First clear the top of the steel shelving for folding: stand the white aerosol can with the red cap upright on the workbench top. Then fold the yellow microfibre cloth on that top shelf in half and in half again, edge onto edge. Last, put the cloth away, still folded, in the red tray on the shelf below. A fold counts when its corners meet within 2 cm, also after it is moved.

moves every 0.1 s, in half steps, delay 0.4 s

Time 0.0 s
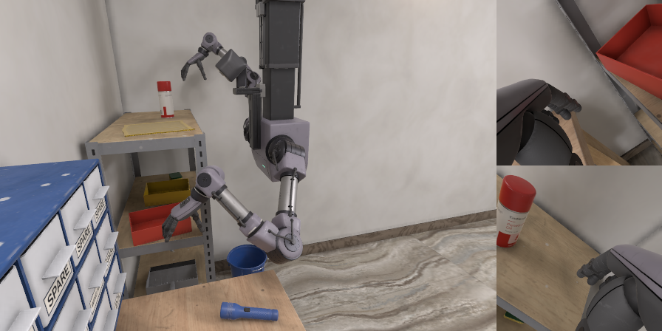C518 R425503653500600500403500475096t515488623i526605624m505606625r484606622l460602603e505510661 L442628454500600500597500525096t515512623i526395624m505394625r484394622l460398603e524625426

hold
B497502500
B490507500
B481514500
B471521500
B463527500
B456532501
B451536501
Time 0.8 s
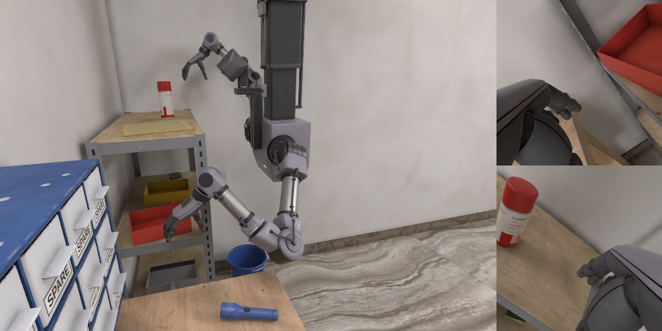C518 R428503652500600500403500475096t515488623i526605624m505606625r484606622l460602603e507510660 L445627453500600500597500525096t515512623i526395624m505394625r484394622l460398603e525625426

B448538500
B447538500
B448538500
B450537501
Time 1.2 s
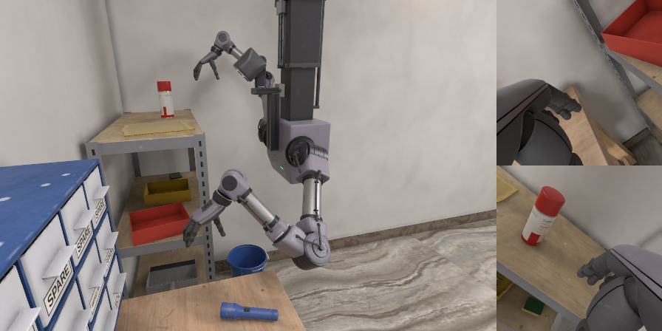C518 R447503644500600500403500475096t515488623i526605624m505606625r484606622l460602603e524510653 L465628445500600500597500525096t515512623i526395624m505394625r484394622l460398603e543625419

B455533501
B460529500
B468524500
B476518500
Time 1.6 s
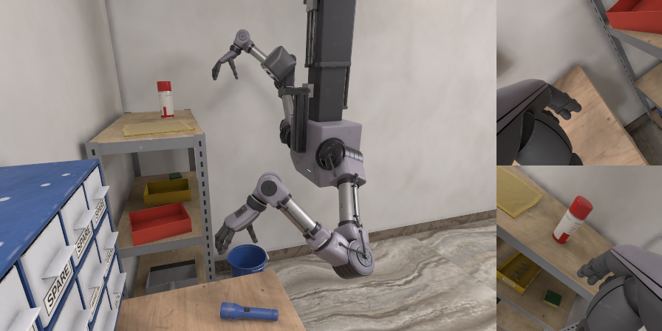C518 R474504634500600500403500475096t515488623i526605624m505606625r484606622l460602603e551510643 L492628434500600500597500525096t515512623i526395624m505394625r484394622l460398603e570625409

B486510500
B494504500
hold
hold
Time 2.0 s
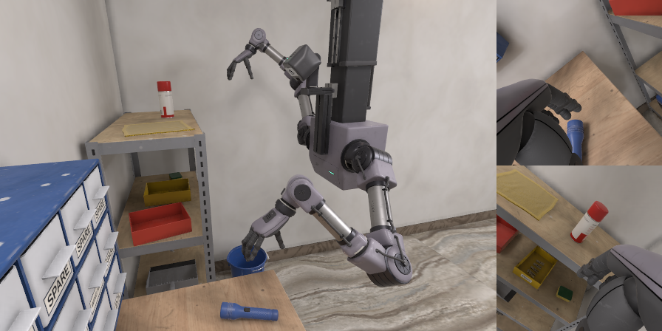C518 R493504626500600500403500475096t515488623i526605624m505606625r484606622l460602603e571510634 L511628427500600500597500526096t515512623i526395624m505394625r484394622l460398603e590625400

hold
hold
hold
R500498500 L500498500
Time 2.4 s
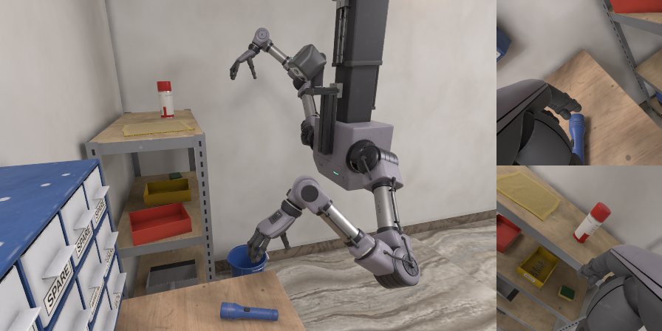C518 R495503625500600500403500475096t515488623i526605624m505606625r484606622l460602603e575510633 L513628426500600500597500526096t515512623i526395624m505394625r484394622l460398603e595625399

R500492500e500492500 L500492500e500492500
R500484500e500482500 L500484500e500482500
R500474500e501474502 L500474500e502474501
R500468500e501468502 L500468500e502468501
R500460500e500460500 L500460500e500460500
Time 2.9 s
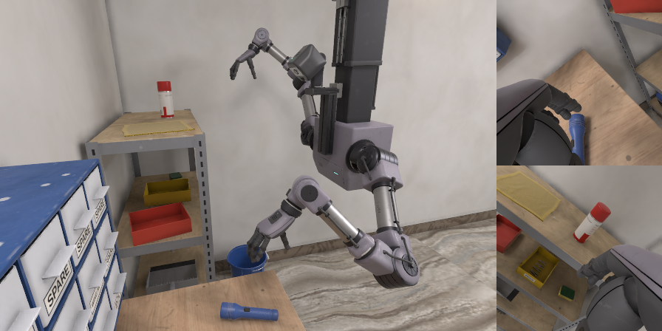C518 R495503625500600500403500475096t515488623i526605624m505606625r484606622l460602603e575510633 L513628426500600500597500526096t515512623i526395624m505394625r484394622l460398603e594625399

R500454500e499456498 L500454500e498456499
R500448500e496452493 L500446500e494454498
R500450500e495454494 L500450500e494456498
R500456500e499456498 L498456499e498458499
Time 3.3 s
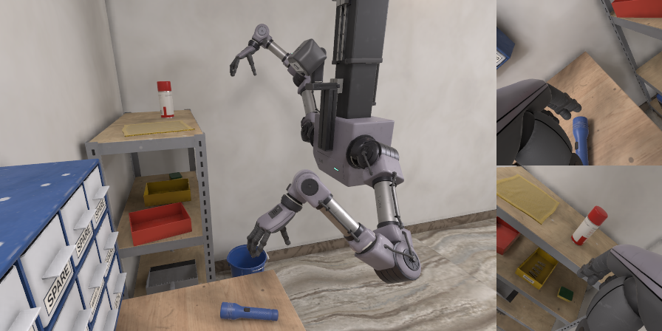C518 R495498625500600500403500475096t515488623i526605624m505606625r484606622l460602603e575505633 L513622426500600500597500526096t515512623i526395624m505394625r484394622l460398603e594620399

R500460500e500458500 L500460500e500460500
R500458500e500458500 L500460500e500460500
R500462500e502460501 L500462500e502460501
R500460500e502458501 L500460500e500458500
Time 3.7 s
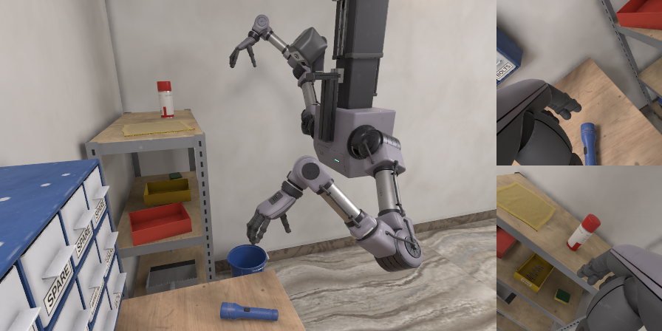C518 R495487625500600500403500475096t515488623i526605624m505606625r484606622l460602603e574495632 L513611426500600500597500526096t515512623i526395624m505394625r484394622l460398603e593610398

R500458500e500458500 L500458500e500458500
R500456500e500458500 L500458500e500458500
R500458500e500458500 L500458500e500458500
R500460500e500460500 L500460500e500458500
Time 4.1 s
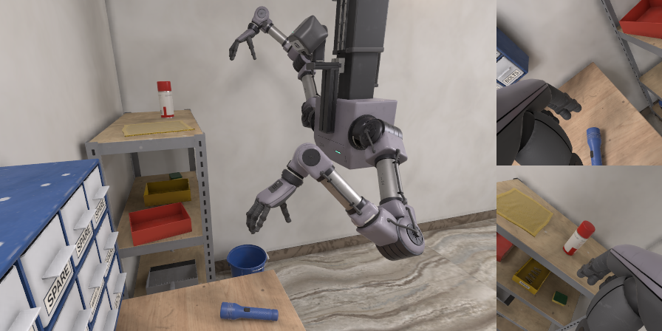C518 R495478625500600500403500475096t515488623i526605624m505606625r484606622l460602603e574486632 L513603426500600500597500526096t515512623i526395624m505394625r484394622l460398603e593601399

R500462500e502460501 L500460500e500460500
R500458500e500458500 L500458500e500458500
R500458500e500458500 L500458500e500458500
R500456500e500456500 L500456500e500458500
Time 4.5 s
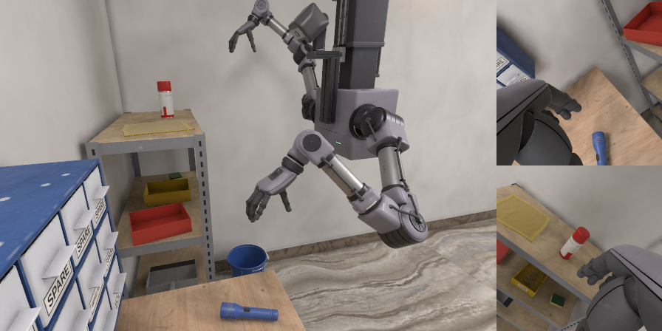C518 R495469625500600500403500475096t515488623i526605624m505606625r484606622l460602603e574476632 L513593426500600500597500526096t515512623i526395624m505394625r484394622l460398603e593592399

R500460500e501460502 L500460500e502460501
R500460500e500460500 L500460500e502460501
R500458500e500458500 L500458500e500460500
R500456500e500458500 L500456500e500458500
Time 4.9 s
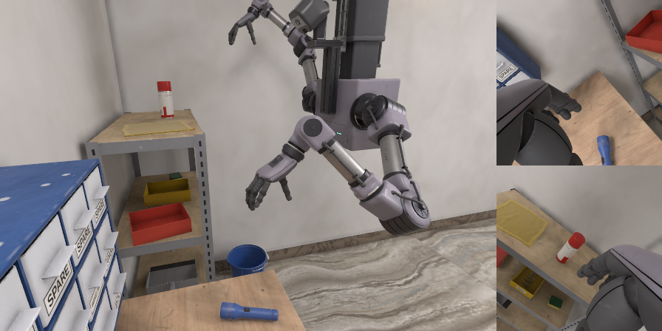C518 R495460625500600500403500475096t515488623i526605624m505606625r484606622l460602603e574467632 L513584426500600500597500526096t515512623i526395624m505394625r484394622l460398603e593583398

R500458500e500458500 L500458500e500458500
R500462500e502462501 L500462500e502462501
R500460500e500460500 L500460500e500460500
R500458500e500458500 L500460500e500458500
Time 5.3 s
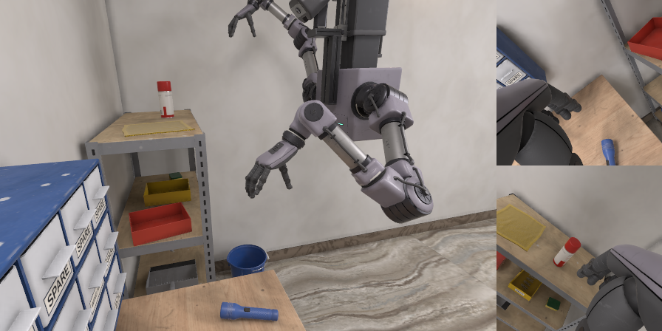C518 R495451625500600500403500475096t515488623i526605624m505606625r484606622l460602603e574458632 L513575426500600500597500526096t515512623i526395624m505394625r484394622l460398603e593574398

R500460500e502460501 L500462500e502460501
R500460500e500460500 L500460500e500460500
R500462500e500460500 L500460500e500460500
R500462500e501462502 L500462500e502460501
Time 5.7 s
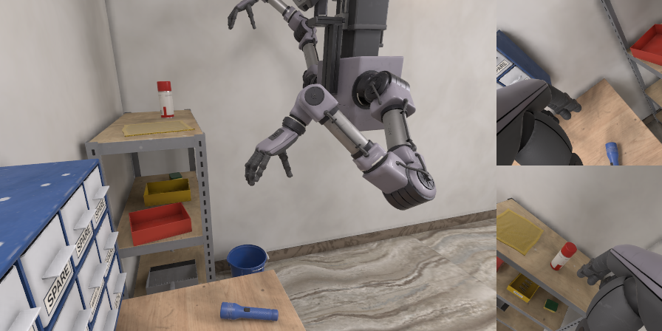C518 R495442625500600500403500475096t515488623i526605624m505606625r484606622l460602603e574449632 L513566426500600500597500526096t515512623i526395624m505394625r484394622l460398603e593565398

R500468500e505464506 L500468500e506462502
R500476500e506472508 L500476500e508468502
R500484500e503482505 L500484500e504480501
L500492500
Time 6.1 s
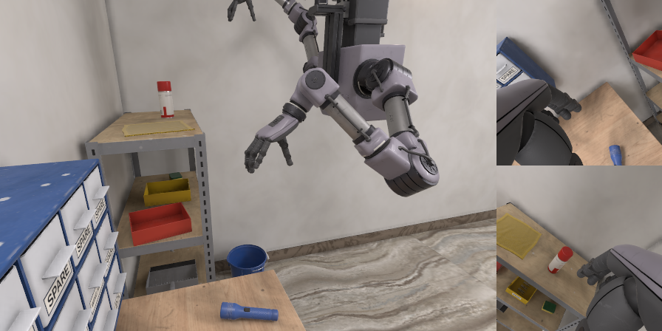C518 R495433625500600500403500475096t515488623i526605624m505606625r484606622l460602603e574441632 L513558426500600500597500526096t515512623i526395624m505394625r484394622l460398603e593556399

hold
hold
hold
hold
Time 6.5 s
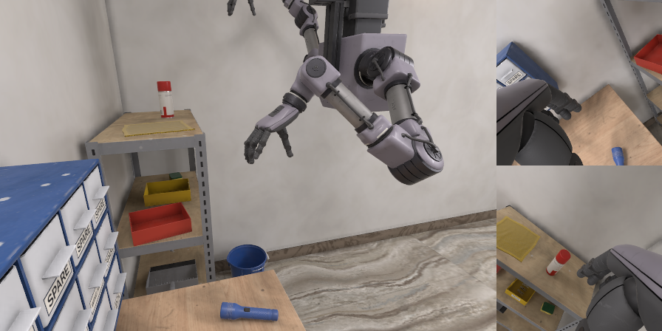C518 R495428625500600500403500474096t515488623i526605624m505606625r484606622l460602603e575434633 L513552426500600500597500526096t515512623i526395624m505394625r484394622l460398603e595550399

hold
R497500495500498500500
R495502488498492499500
R492506479496486501500
R489510468494480500500
R487512459490474499500
